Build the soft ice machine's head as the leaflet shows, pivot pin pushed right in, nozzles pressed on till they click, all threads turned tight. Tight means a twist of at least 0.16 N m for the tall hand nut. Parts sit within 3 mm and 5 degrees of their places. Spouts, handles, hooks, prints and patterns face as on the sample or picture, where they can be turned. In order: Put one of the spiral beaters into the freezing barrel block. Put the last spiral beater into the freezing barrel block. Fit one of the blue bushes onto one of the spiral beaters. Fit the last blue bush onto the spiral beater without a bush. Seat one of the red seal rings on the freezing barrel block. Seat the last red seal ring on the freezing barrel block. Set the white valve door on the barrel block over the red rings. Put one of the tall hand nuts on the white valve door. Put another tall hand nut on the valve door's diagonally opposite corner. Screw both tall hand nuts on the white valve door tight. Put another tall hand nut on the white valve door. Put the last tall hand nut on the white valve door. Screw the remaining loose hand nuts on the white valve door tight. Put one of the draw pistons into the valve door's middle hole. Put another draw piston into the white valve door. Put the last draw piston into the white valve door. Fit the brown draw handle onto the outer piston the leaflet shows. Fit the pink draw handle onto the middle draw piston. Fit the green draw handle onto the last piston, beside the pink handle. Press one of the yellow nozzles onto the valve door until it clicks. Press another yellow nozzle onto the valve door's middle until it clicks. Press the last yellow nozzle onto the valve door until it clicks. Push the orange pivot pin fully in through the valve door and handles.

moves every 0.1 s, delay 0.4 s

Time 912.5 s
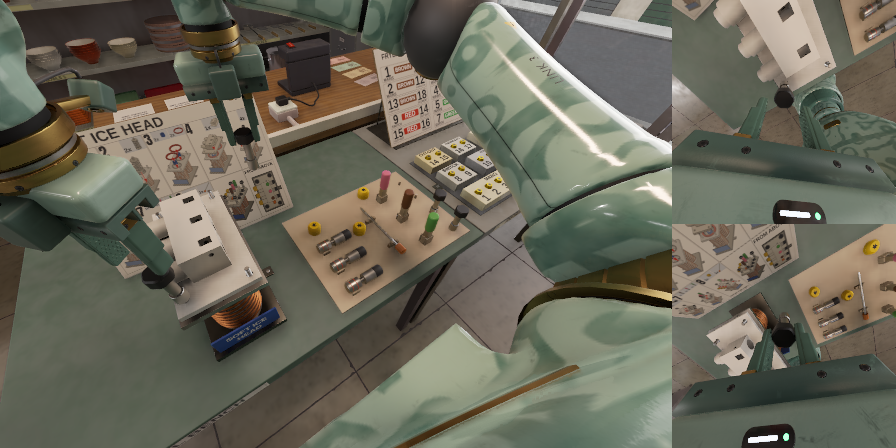C550 R456559344501600500595499531029e525516330 L445559285500600500598500479045e391508238

R489501494
hold
hold
hold
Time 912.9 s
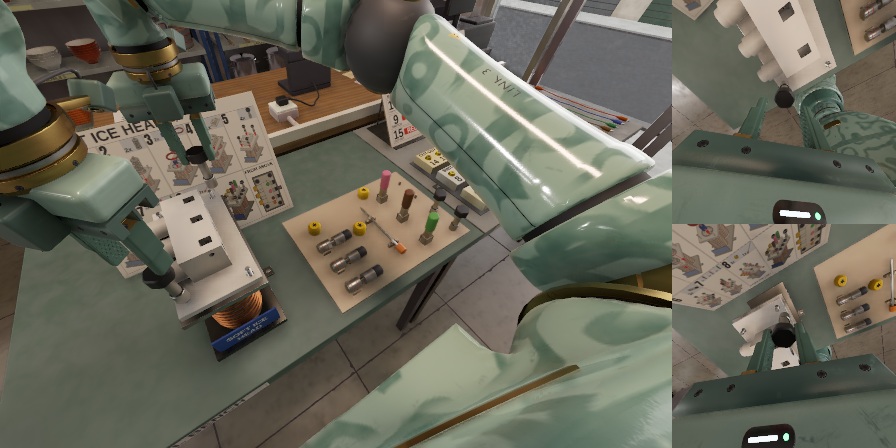C550 R441561336500600500595500531029e511517324 L445559285500600500598500479045e391508238

hold
hold
R500502504
R499505507
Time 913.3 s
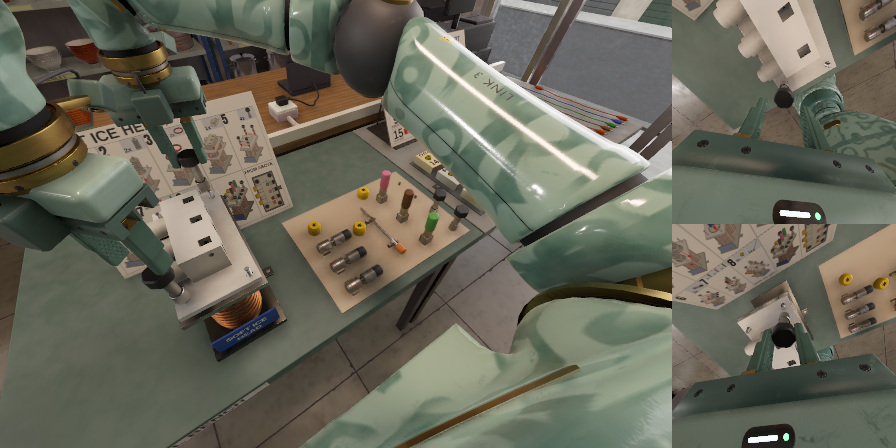C550 R440561336500600500595500531029e511517323 L445559285500600500598500479045e391508238

R499506506500501501500
R500504504
R500504502
R500506500 L501499499
R500507499
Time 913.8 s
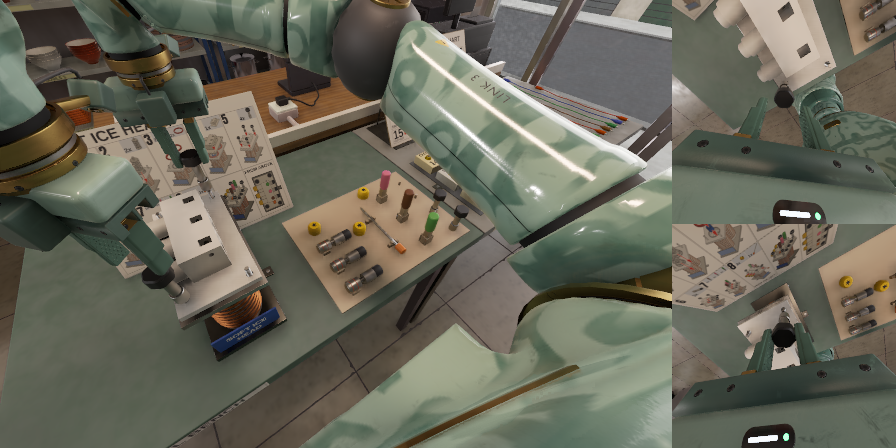C550 R440564338500600500595500530029e510518324 L445559285500600500598500479045e391508238

R501507499
R501506500
R500503500
hold
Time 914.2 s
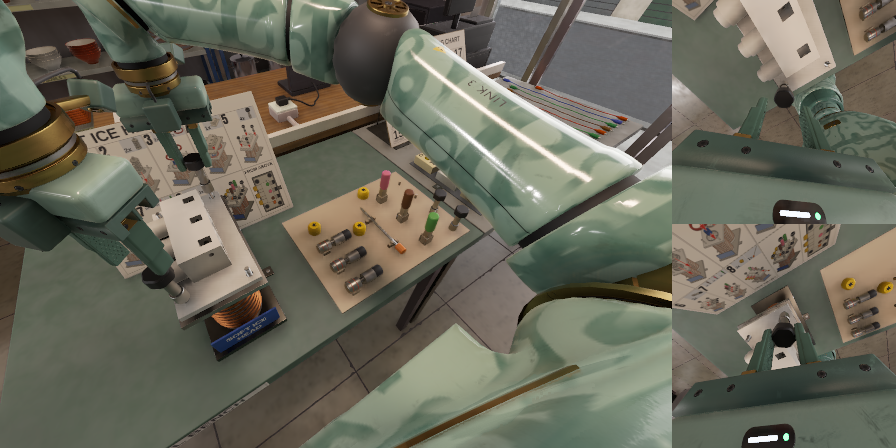C550 R440566339499600500595501530029e510520324 L445559285500600500598500479045e391508238

R500500500
hold
hold
L500508501
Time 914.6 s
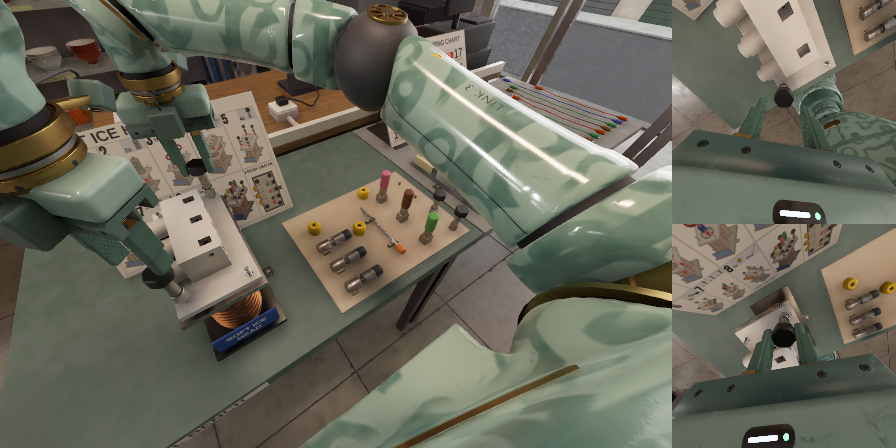C550 R440568339499600500595501530029e510521324 L445559285500600500598500479045e391508238

L500515502500500500494
L500518501
L500517500
L500513500
L500509500
hold
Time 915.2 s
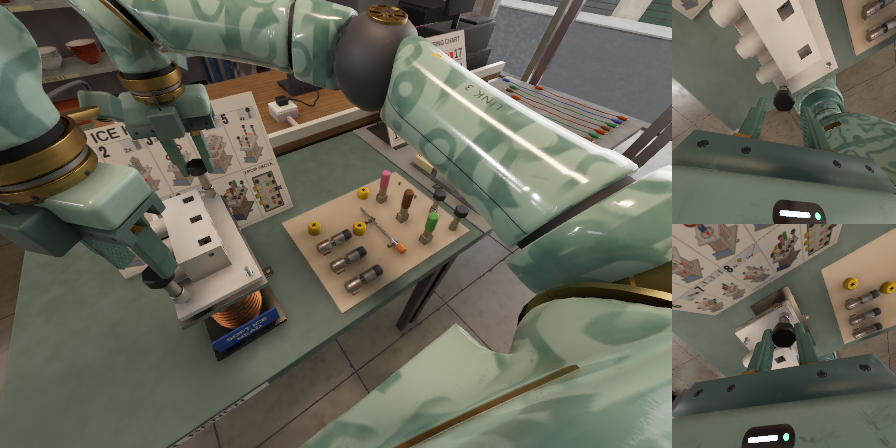C550 R440568339499600500595501530029e510521325 L445563285500600500598500479039e390510239

hold
hold
R500500500500503500500 L500500500500503500480
R500500500500508500500 L500500500500509500500
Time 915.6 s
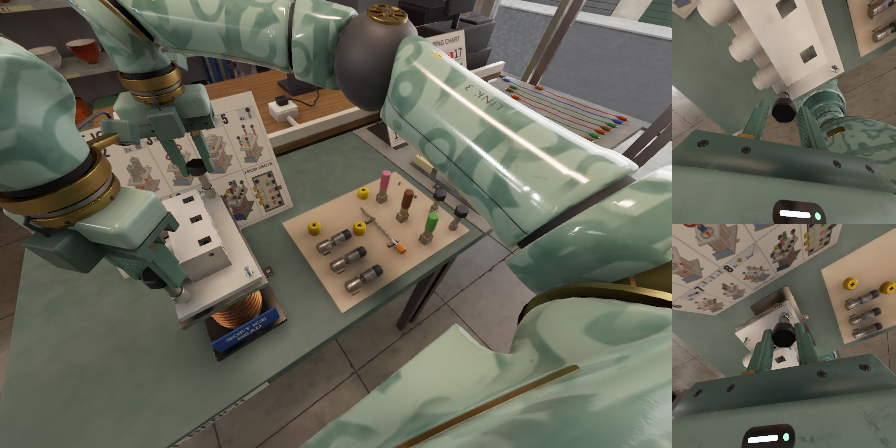C550 R440568339499600500595501530029e510521324 L445569285500600500598500479039e390514240

R500500500500524500500 L500500500500524500500
R500500500500540500500 L500500500500540500500
R500500500500547500500 L500500500500547500500
R500500500500548500500 L500500500500548500500
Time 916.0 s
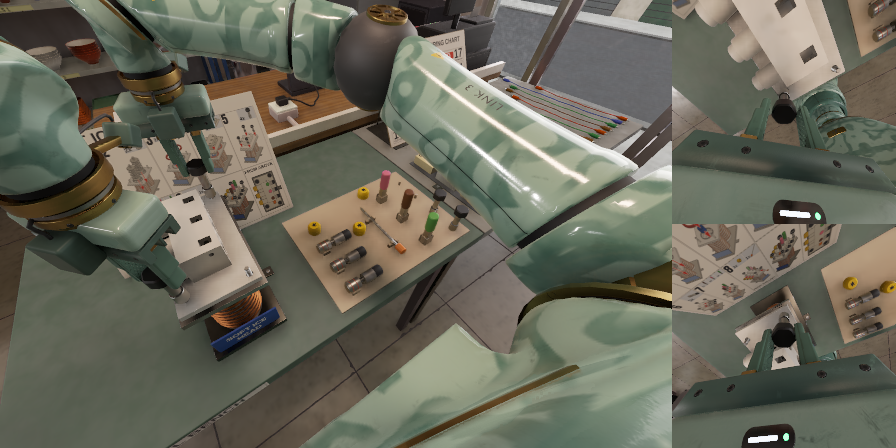C550 R440568339499600500596501528029e510521325 L445569285500600500597500477029e390514240

R500500500500549501500 L500500500500548500500
R500500500500549501500e499510501 L500500500500549500500
R500499500499548501500 L500500500500549500500
R500499500499548501500 L499500500500548500500
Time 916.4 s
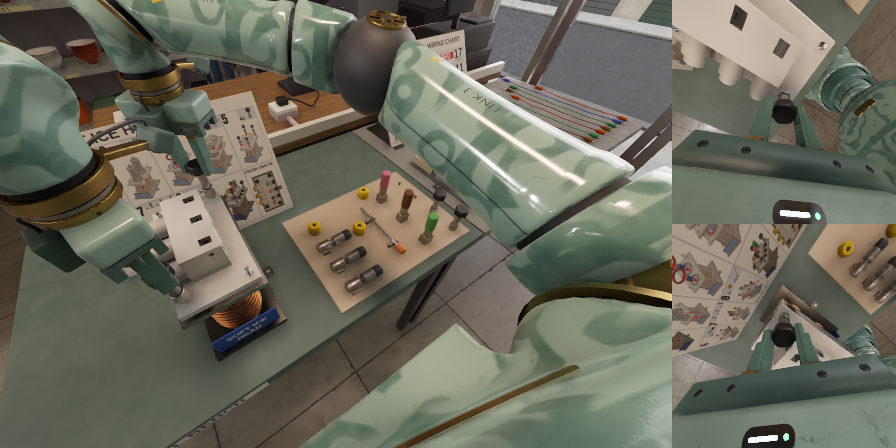C550 R440568339500600500597500476029e510523325 L445569286500600500572500431029e390512239

R500499500500548501500 L499499500500548501500
R500499500500548501500 L500499500500548501500
R500499500500549502500 L500499500500549501500
R500499500500545502500 L500499500500545501500
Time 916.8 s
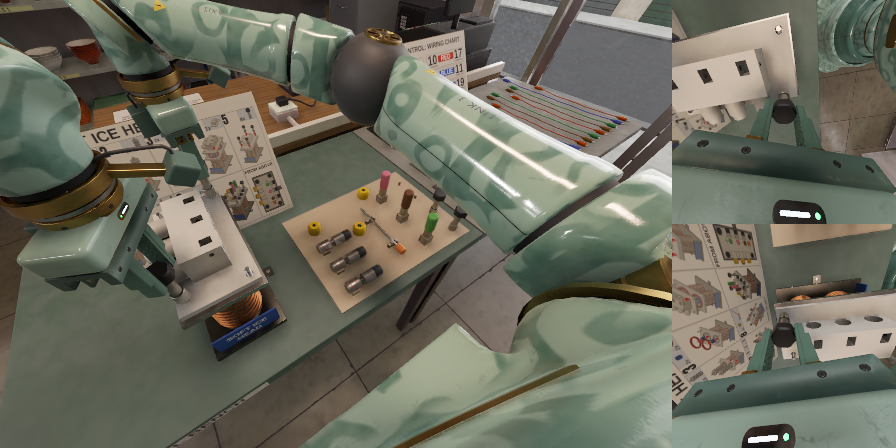C550 R440569339500600500555500416029e509526325 L445569286500600500506500400029e391509239

R500499500500527501500 L500499500500527501500
R500499500500509501500 L500499500500509501500
hold
hold
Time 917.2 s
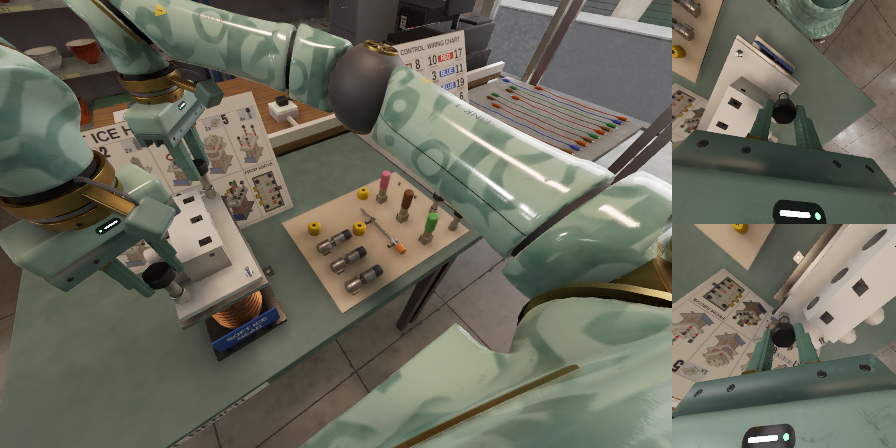C550 R440569339500600500483500401029e509529325 L445569285500600500437500423029e392507238

R500499499500497501512 L500499500500497500512
R500499499500491501500 L500499500500491500500
R500500500500473500500 L500500500500473501500
R501500500500455500500 L500500499500455501500
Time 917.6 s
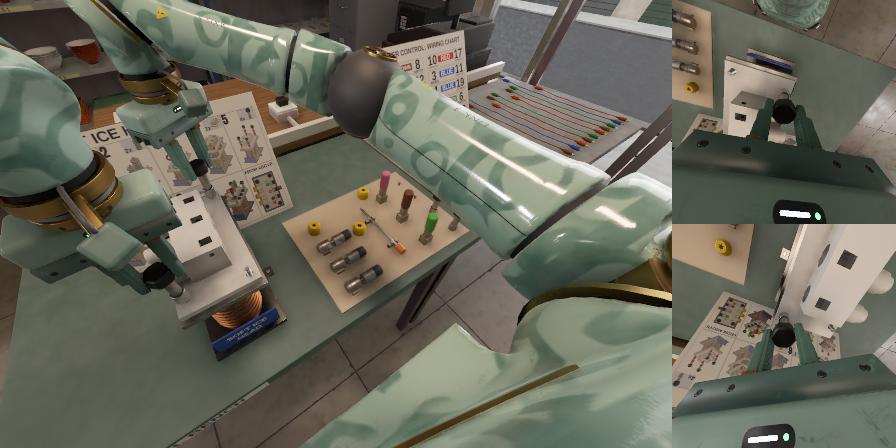C550 R440569339500600500459500409029e509530325 L445569285500600500420500441029e392506238

R501499499500447500500 L500499499500448500500
R500499499501446500500 L500499500500446500500
R500500500501446500500 L500500500500445500500
R501500500500445500500 L501500499501445500500
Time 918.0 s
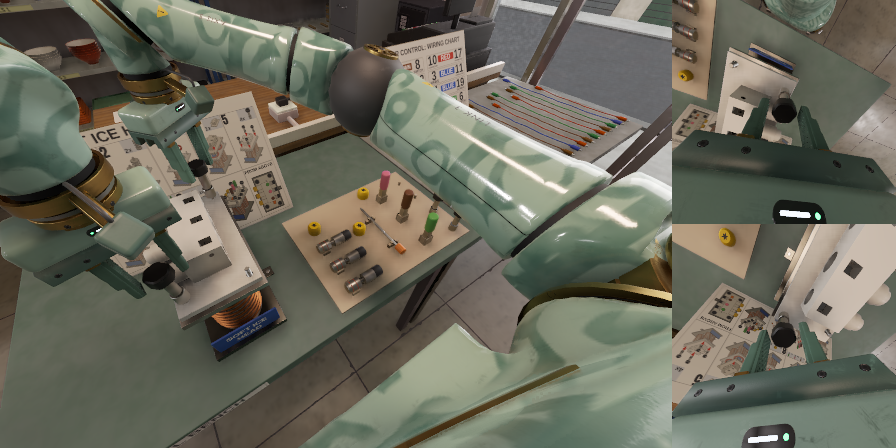C550 R440569339500600500479500402041e509529325 L445569286500600500434500425041e392507238

R501499500500446500500 L501499499501446500500
R500499500501447500500 L500500499500446500500
R500499499501446500500 L500500500500446500500
R500499499500445500500 L500499500500446500500e498512503
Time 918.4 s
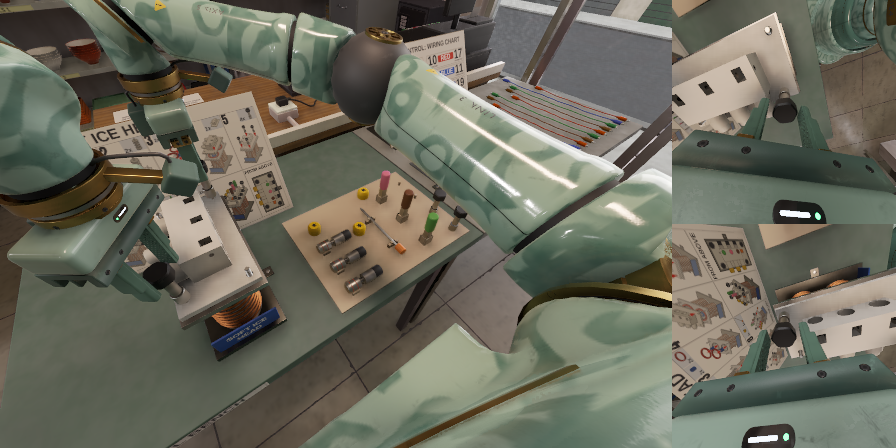C550 R440569339499600500566500425041e510525325 L445569286500600500520500402041e391509238

R501500500500446500500 L501500499500446500500
R501500500501446500500 L500500499500445500500
R500499500501446500500 L500499500500446500500
R500499499500446499500 L501499499500446500500
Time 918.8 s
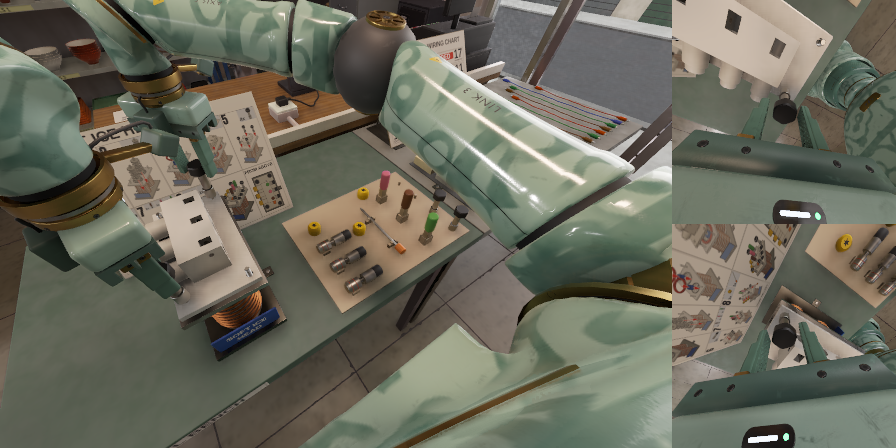C550 R440569339499600500599501488041e510522325 L445569286500600500580500440041e390512239

R500499499500445500500 L501500499500445500500
R501499500500446500500 L500500500500446501500
R501500500501447500500 L500500500500446501500
R500499499501446500500 L501499499501446500500
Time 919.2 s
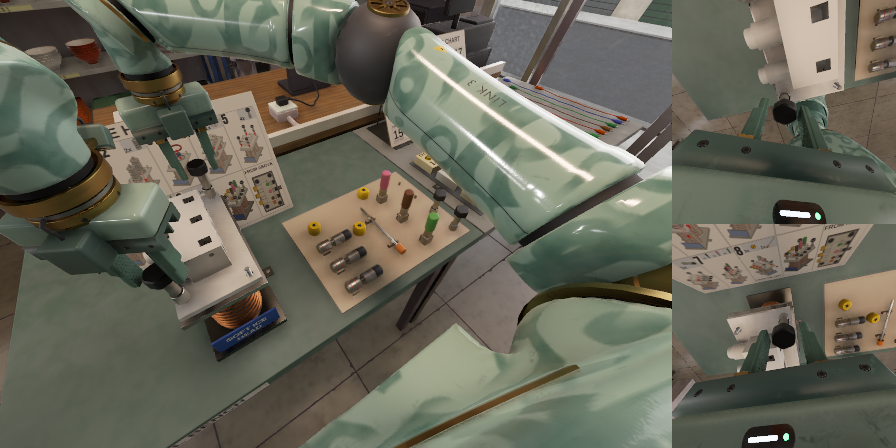C550 R440568339499600500576500565041e511519324 L445569286500600500598500519041e389516240

R500499499500445500500 L501499499501446500500
R500500500500446500500 L500500499500446500500
R501500500500446500500 L500500500500446500500
R501499500500450499479 L501500500500450500479
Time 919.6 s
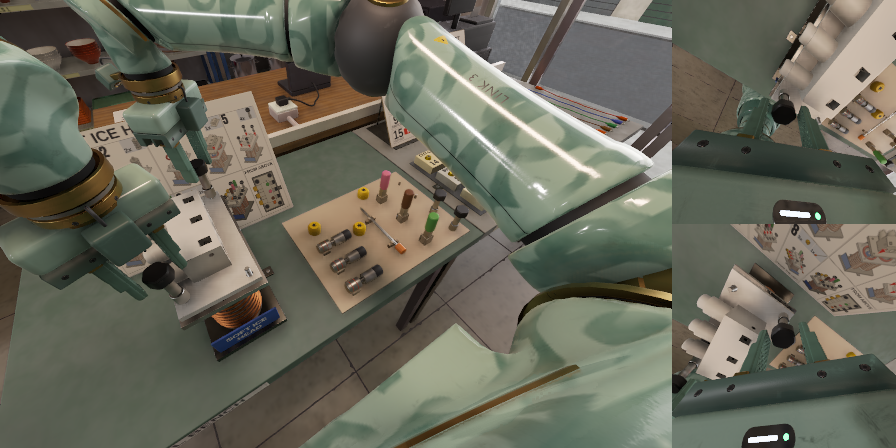C550 R440569339499600500502500600041e511517323 L445569286500600500551500586041e389520241

R500499499500472500500 L501500499500472500500
R500499499500498500500e500504501 L500500500500498500500
R500499499500525500500 L500500500500525500500
R500499499500545501500 L500500500500546500500
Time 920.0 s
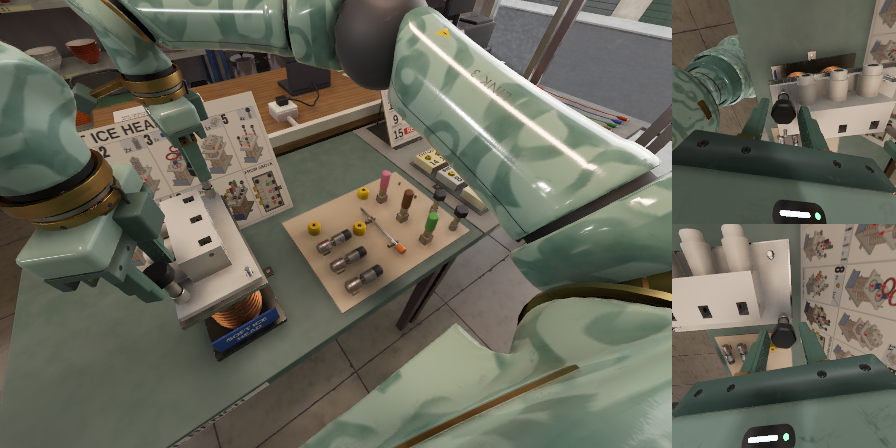C550 R440569339499600500427499568041e511515323 L445569286500600500470499596041e389525242

R500499499500553501500 L500500500500554500500
R500499499500555501500 L500500500500554500500
R500499499500554501500 L500500500500554500500
R500499499500554501500 L500500500500554500500
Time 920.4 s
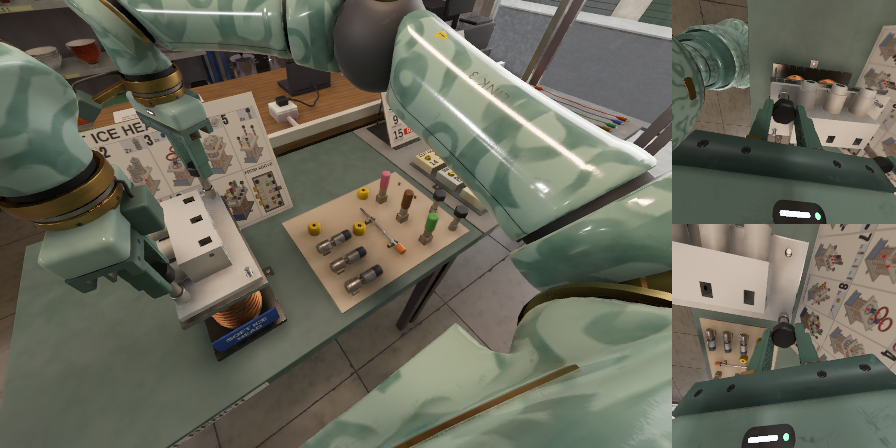C550 R440569339500600500428500570029e510516323 L445569286500600500472500596030e389524242

R499499500500554501500 L500500500500554500500e501493499
R499498500500554501500 L500500499500554500500
R499498500500555501500 L500499499500554500500
R500498500500554501500 L500499499500554501500
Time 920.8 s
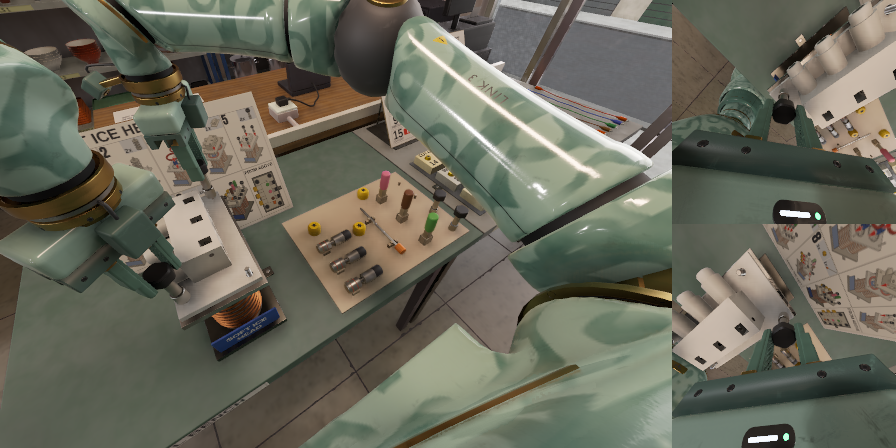C550 R440569339500600500504500600029e510518324 L445569286500600500553500585030e389519241

R500498500500554501500 L500499499500555501500
R500498500500554501500 L500499499500554501500
R500498500500554501500e500508502 L500499499500554501500
R500498501500554501500 L499499499500554501500
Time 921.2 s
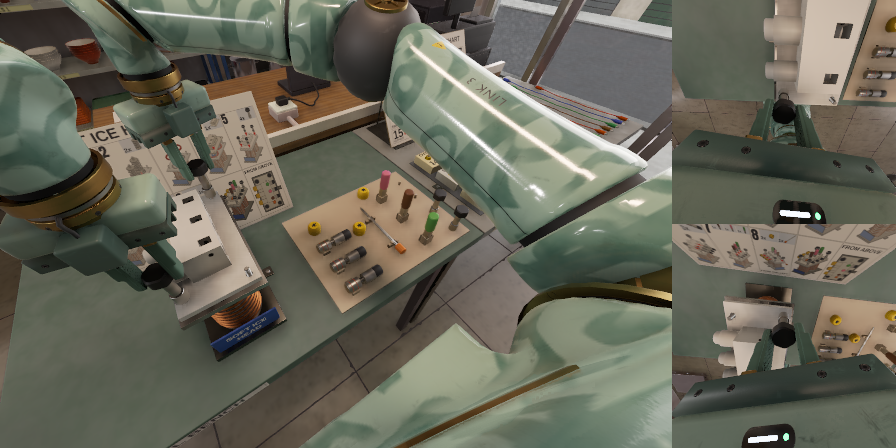C550 R440568338500600500570500572029e510519324 L445569285500600500596500528030e389516240

R500497501500555501500 L499499499500554501500
R500497500501555501500 L499499500500554501500
R500497500501554501500 L499499500500554501500
R500497500500554501500 L499499500500554501500
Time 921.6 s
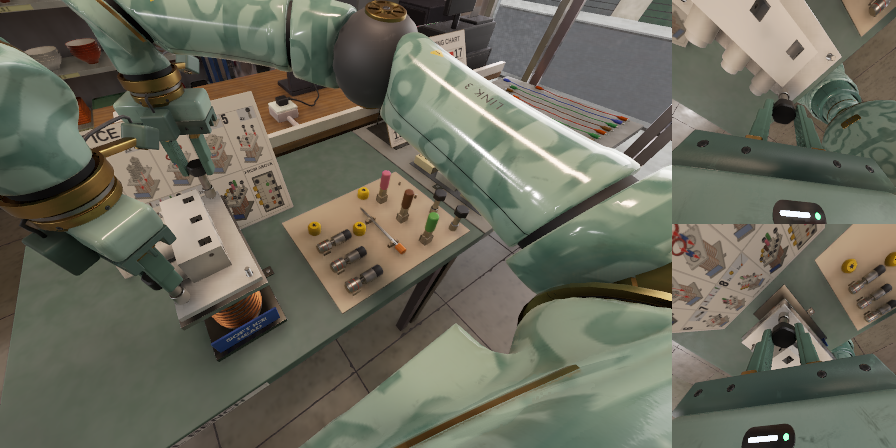C550 R440569338500600500600500497029e510521324 L446569285500600500585500448030e390512239

R501497500500554501500 L499499500500555501500
R501497500501554501500 L499499500501554501500
R501497500501554501500 L499499500501554501500
R501496500500551501500e499509501 L499499500500551501500
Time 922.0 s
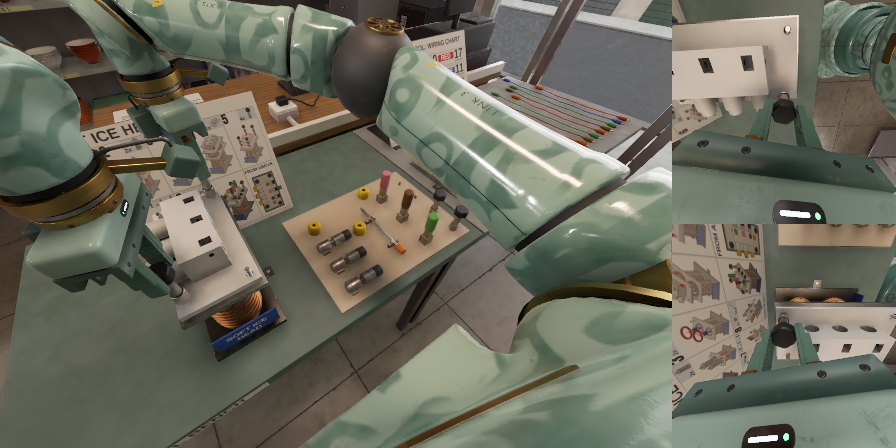C550 R440569339500600500564500424029e510524324 L446569285500600500518500402030e391509238

R501496500500531501500 L499499500500531501500
R501496499501511501500 L499499500501511500500
hold
hold
